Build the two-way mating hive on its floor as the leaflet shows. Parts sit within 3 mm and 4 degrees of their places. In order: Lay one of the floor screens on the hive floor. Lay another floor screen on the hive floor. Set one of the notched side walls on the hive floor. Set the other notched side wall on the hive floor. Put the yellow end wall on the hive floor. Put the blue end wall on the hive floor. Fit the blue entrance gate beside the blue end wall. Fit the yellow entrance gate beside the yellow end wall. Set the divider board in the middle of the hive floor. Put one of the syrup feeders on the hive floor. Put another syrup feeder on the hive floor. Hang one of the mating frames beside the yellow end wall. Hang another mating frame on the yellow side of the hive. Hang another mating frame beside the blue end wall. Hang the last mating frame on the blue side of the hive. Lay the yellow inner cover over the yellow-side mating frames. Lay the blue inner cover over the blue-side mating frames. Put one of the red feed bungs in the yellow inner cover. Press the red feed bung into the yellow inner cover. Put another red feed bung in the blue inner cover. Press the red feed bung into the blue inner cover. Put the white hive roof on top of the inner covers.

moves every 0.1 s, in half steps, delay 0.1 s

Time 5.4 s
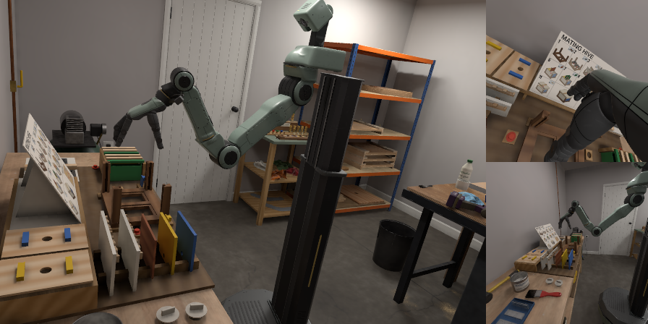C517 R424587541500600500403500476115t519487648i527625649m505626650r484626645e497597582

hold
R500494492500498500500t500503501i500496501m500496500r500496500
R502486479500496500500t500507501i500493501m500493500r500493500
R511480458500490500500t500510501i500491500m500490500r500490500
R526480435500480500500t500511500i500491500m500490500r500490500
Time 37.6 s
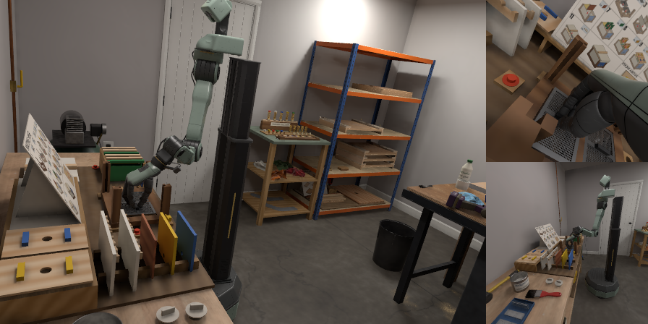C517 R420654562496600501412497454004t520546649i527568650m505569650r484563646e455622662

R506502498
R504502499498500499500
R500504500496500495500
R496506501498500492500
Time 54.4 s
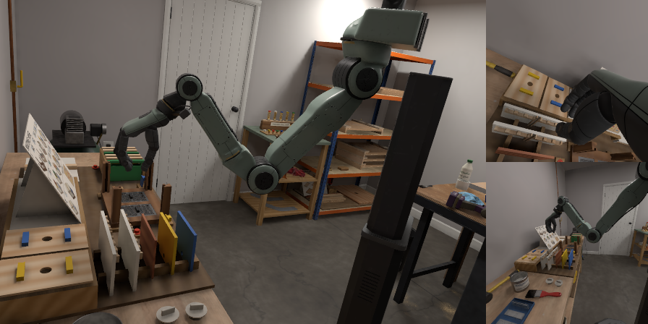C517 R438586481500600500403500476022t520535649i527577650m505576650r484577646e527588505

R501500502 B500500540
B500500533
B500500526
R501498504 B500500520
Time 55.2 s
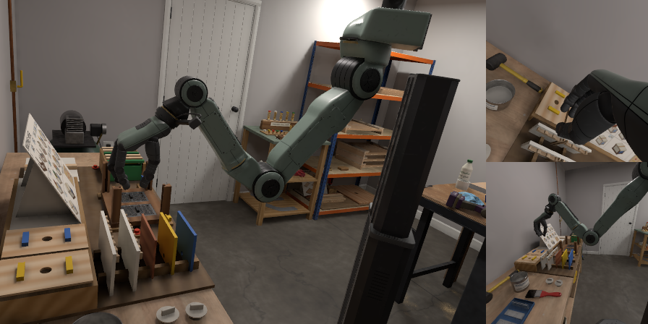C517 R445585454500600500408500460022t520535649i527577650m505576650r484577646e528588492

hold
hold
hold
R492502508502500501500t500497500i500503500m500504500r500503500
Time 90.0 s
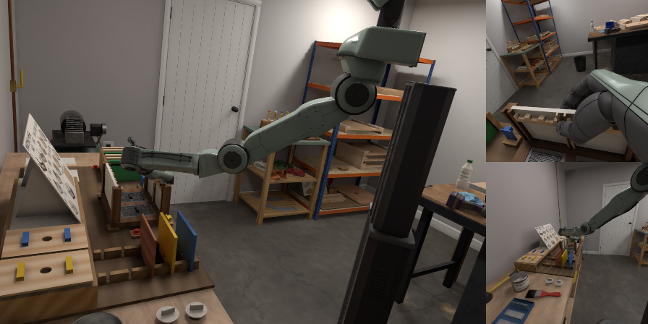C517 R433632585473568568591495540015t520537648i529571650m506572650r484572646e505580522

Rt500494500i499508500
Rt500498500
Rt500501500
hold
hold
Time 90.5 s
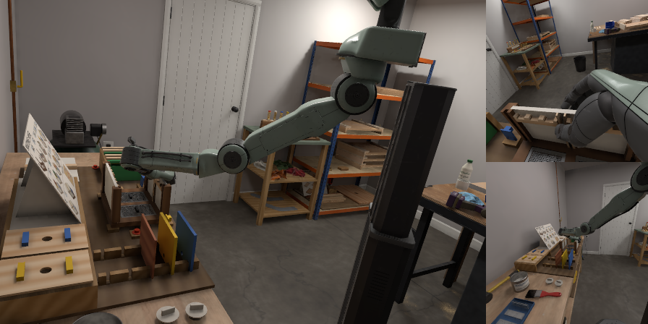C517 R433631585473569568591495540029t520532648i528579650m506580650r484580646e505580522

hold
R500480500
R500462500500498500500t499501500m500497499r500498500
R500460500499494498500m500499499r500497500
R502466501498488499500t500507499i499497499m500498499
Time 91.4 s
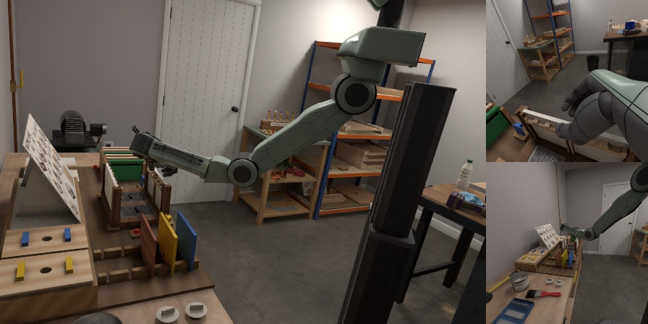C517 R433621585463572559582495557025t519534648i527579649m506578649r484578646e514590522

R504476501496464495500i500499501m499499501
R506474498496464495500t500505499i500497500m500499500
R505468496496464495500t500498500i500501500m500500501
R505466495496464495500t500498501i501500500
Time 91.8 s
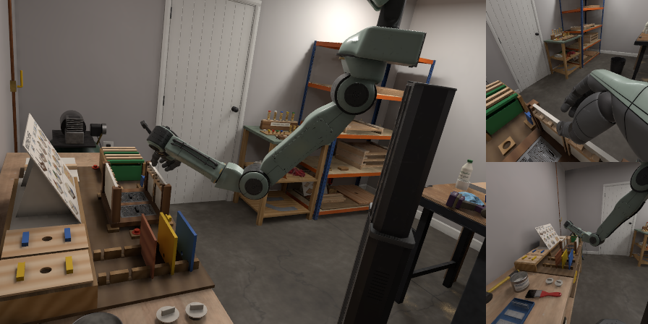C517 R434615584452576544563495577017t520540647i527575649m505577649r484578646e525599522

R504462491496464495500i500501501
R505460488496464493500m500499500
R508454483496464493500
R508452477498464492500
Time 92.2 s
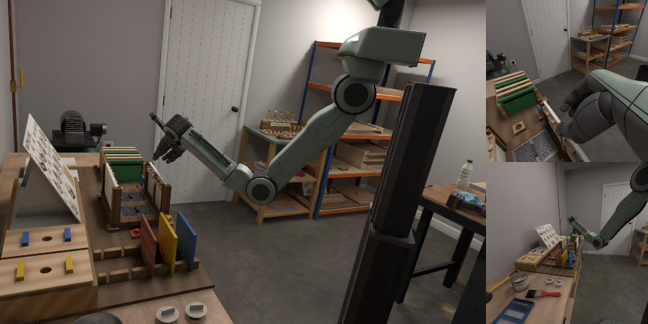C517 R434607581446580527539495592022t519536649i527577650m505577650r484578646e532604523

R511446470498464492500
R513444463498464492500
R514444453498464492500
R517444441498464492500
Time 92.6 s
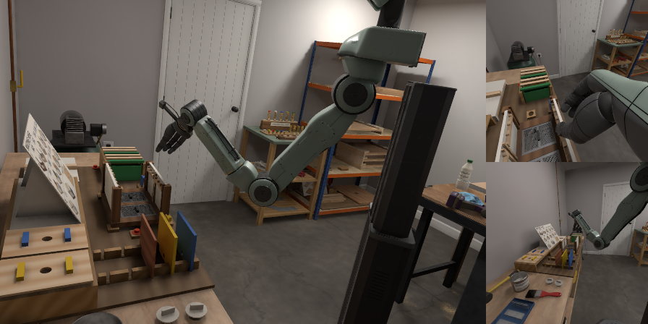C517 R437595573445583511512495599022t519536649i527576650m505576650r484578646e534605524

R520446430500462494500
R525454423500462494500
R528466414500464492500
R529478407500464492500
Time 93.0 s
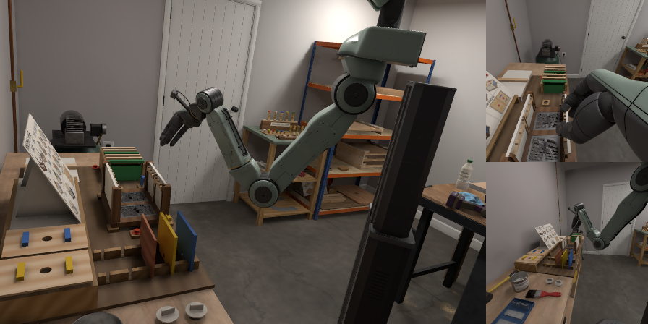C517 R442584556449586496484495599022t519536649i527576650m505576650r484578646e534605522

R528492405502464491500
R528502405502464491500
R529516407502464491500
R526526414502464491500
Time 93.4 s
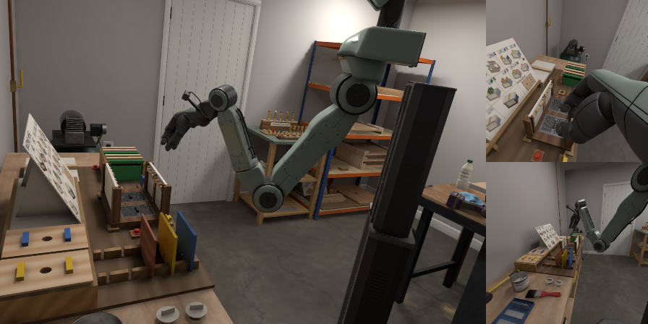C517 R449583535457589485457495590022t519536649i527576650m505576650r484578646e537607517

R524534421502462491500
R521540426502462493500
R519544433502464493500
R517546441504464493500
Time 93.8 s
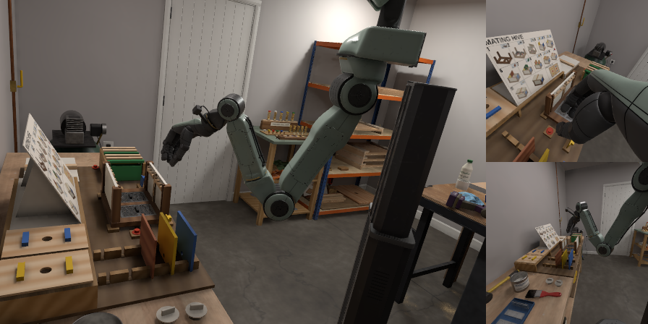C517 R455590517468592477434495575022t519536649i527576650m505576650r484578646e545611513

R514546451505464495500
R511546456505464495500
R508544462505464495500
R508542467505464495500
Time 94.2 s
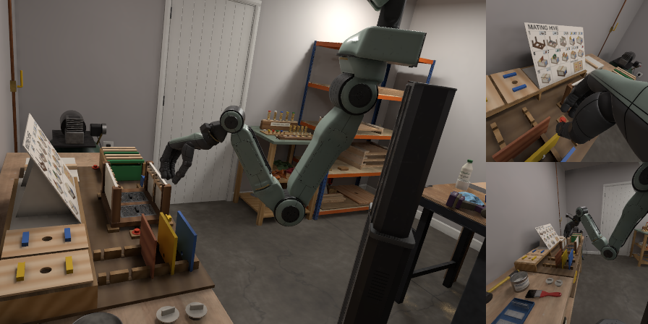C517 R459600506479594474415496553022t519536649i527576650m505576650r484578646e554614512

R505540474505464496500
R504540478506464498500
R504536482506464498500
R504534482506464498500
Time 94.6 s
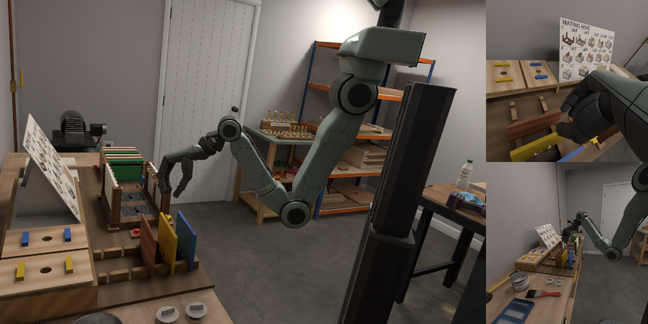C517 R460609501489596474404496527022t519536649i527576650m505576650r484578646e559616513

R502532485508464498500
R501530489508466498500
R500526492506466500500
R500524492506464500500
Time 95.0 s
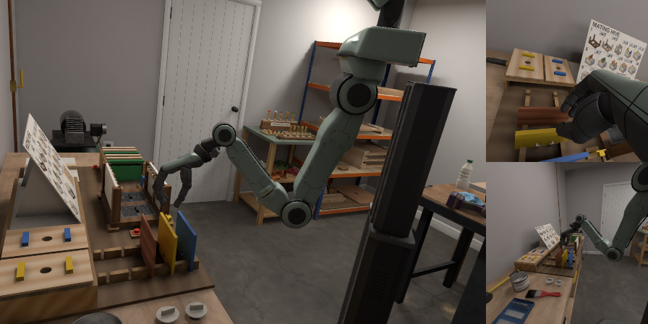C517 R461616498497597478400497500022t519536649i527576650m505576650r484578646e561616514

R500524494508464500500
R500524494507464502500
R500522494507464502500
R501520496507464502500
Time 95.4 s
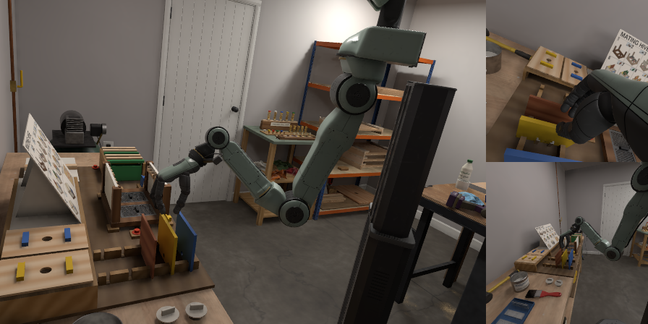C517 R461622496501599483404497472022t519536649i527576650m505576650r484578646e559616515

R499518498507466502500
R500516500505468503500
R500516500505476503500
R502520499502488501500
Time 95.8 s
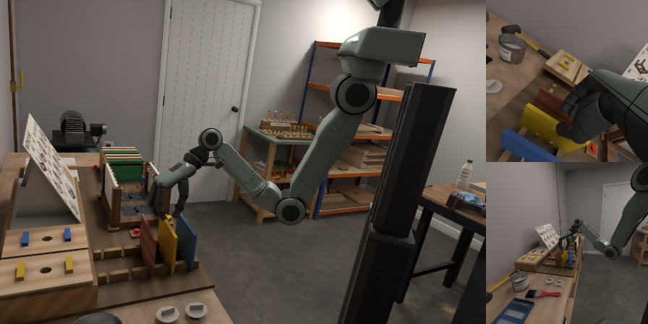C517 R461626496503599489415497448022t519536649i527576650m505576650r484578646e557615516

R501514498500496500500
R500506500500498500500
hold
hold
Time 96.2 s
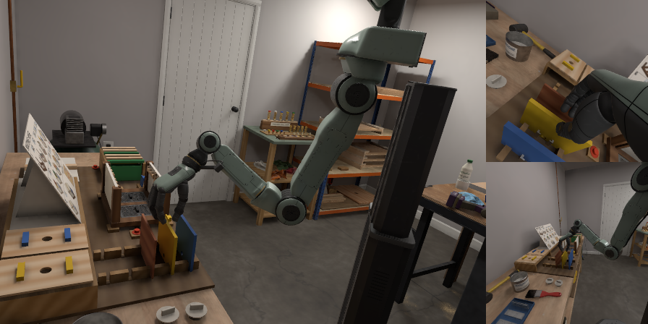C517 R462628496503599490417497445022t519536649i527576650m505576650r484578646e557615516

hold
hold
R500516500
R501534502500502500500
R501538502
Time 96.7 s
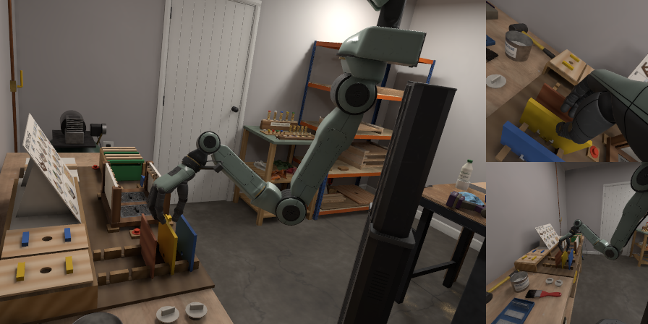C517 R461630496503599490417497445022t519536649i527576650m505576650r484578646e557615516

R501532502
R500518500
R500506500
hold
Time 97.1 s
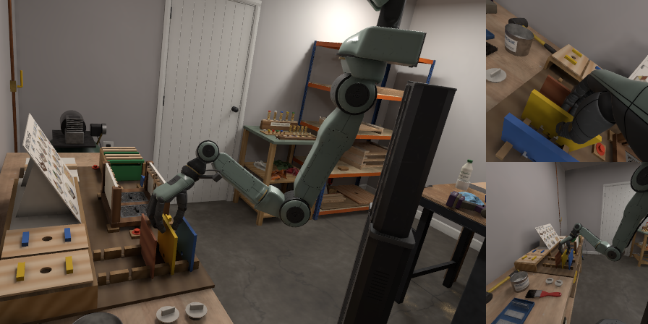C517 R462637496503599490416497445022t519536649i527576650m505576650r484578646e561616516

Rt500503500i500497500m500498500r500498500
Rt500506500i500494500m500494500r500495500
Rt500506500i500494500r500495500
Rt500506500i500493500m500494500r500495500
Rt500505500i500493500m500494500r500495500
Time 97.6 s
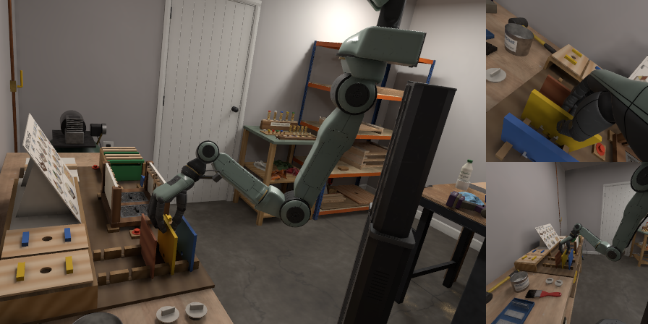C517 R461637496503599490416497445012t519541649i527571650m505572650r484573646e561616516

Rt500505500i500493500m500494500r500495500
Rt500500499i500499499m500494499r500495500
Rt500507498i500494498m500499499r500493500
Rt501514495i500491496m500498498r500493500
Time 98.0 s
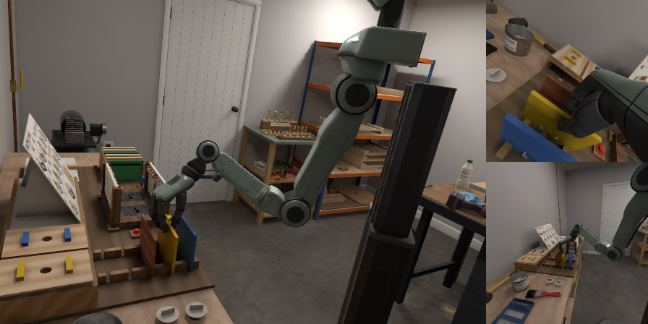C517 R461636496503599490416497445006t519542650i527567651m505566651r484567646e561616516

Rt502521493i500488496m501497498
Rt502521493i499488496r500497498
Rr500496498
Ri499487495m500496498
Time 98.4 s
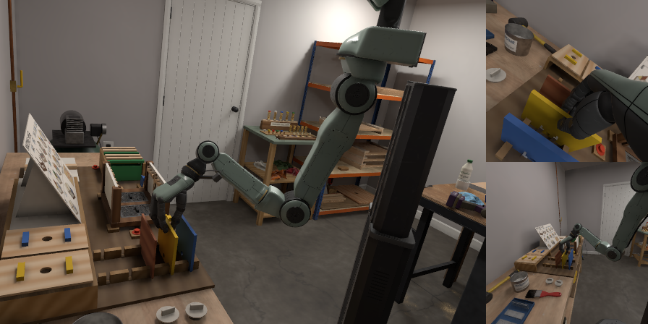C517 R461637496503599490416497445004t520543649i527567651m506566650r484563646e561616516

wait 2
R500482500
R500464500
R500454500500504500500
R501452502500510500500
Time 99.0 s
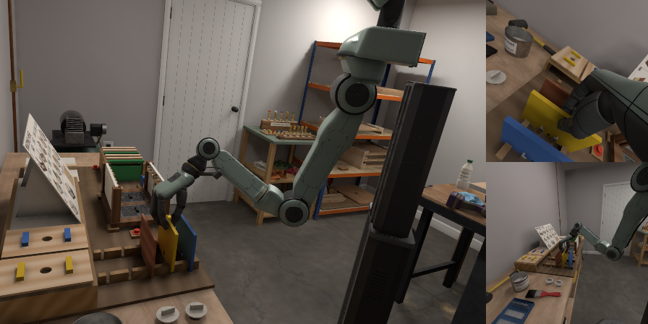C517 R461633496503599490416497445004t520543649i527567651m505565650r483563646e559616516

R498446509500522500500
R498440515499530498500
R496434524499534498500
R492432531500536500500
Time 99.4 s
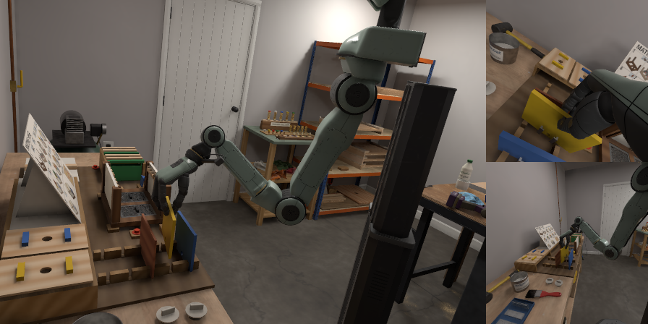C517 R461621498502599489409497459004t520543649i527567651m505565649r483562646e556615516

R487432537500536500500
R484434540502534499500
R481436543502534499500
R477440546500536500500
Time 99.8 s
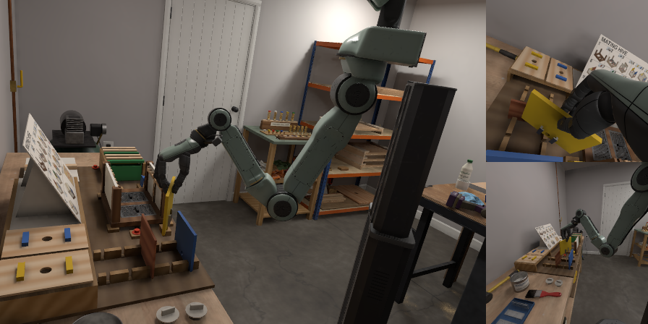C517 R458606506498599489401497485004t520543649i527567651m505565649r483562646e548612517

R474448549500536500500
R471452552502536499500
R469458552502534499500
R465466553502534499500
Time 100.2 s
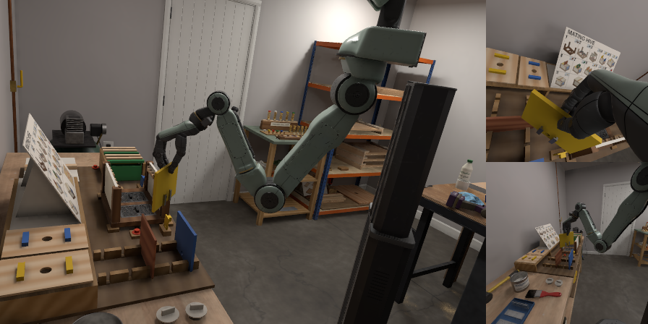C517 R453594517496599490401497513004t520543649i527567651m505565649r483562646e537607519

R461474554502536499500
R458478557500536500500t501520493m500497499r501496498
R454484558501536502500
R450492561502536501500
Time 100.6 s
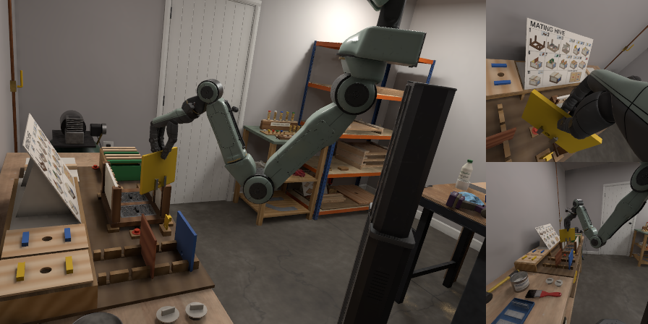C517 R444588529494599491408498539004t520543649i527567651m505565650r483562646e528601521

R451500557502536499500
R454506552502536499500
R463514541502534501500
R473520532502534501500
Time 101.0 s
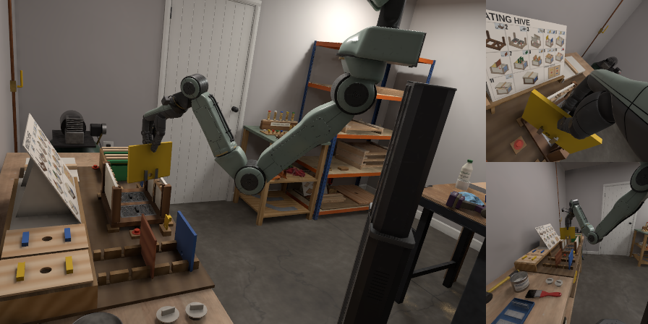C517 R433587542492599493422498563003t520543649i527567651m505565650r484562646e520596523

R482524519502534501500
R490526509501530502500
R497526503501522502500
R500522500502512499500
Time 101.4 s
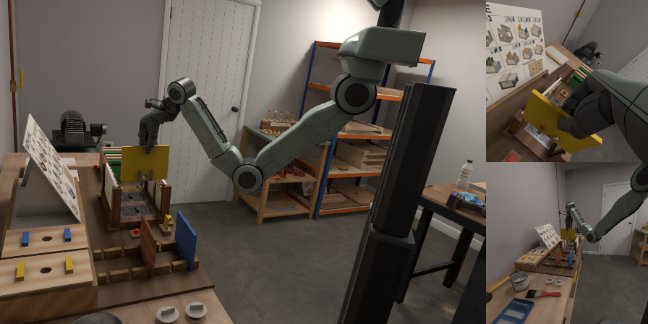C517 R429592547490599496440497580003t520543649i527567651m505565650r484562646e519595521

R502514499
R500504500500502500500
R500500500
hold
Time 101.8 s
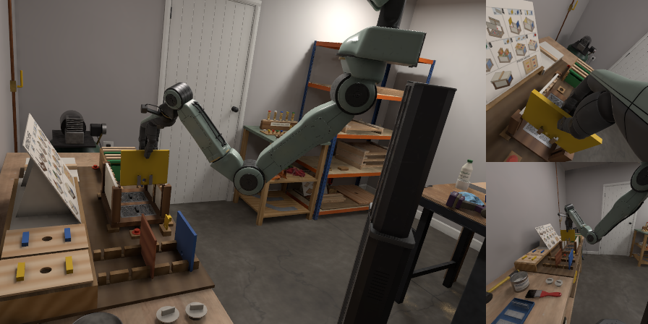C517 R429595547490599497445497584003t520543649i527567651m505565650r484562646e520596520

hold
R500500500499496502500
R501502502499494502500
R499502504498494501500
